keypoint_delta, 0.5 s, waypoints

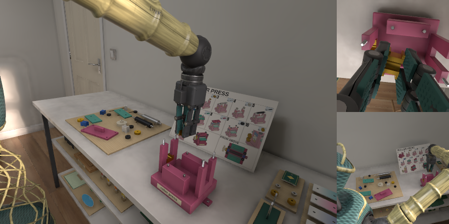R 72 241 508, 0 100 1, 60 1 -80, 21. Base. Camera 442, 2 35 94, 100 -7 0

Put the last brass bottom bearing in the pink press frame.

R561519421507500485499499512 B500500500
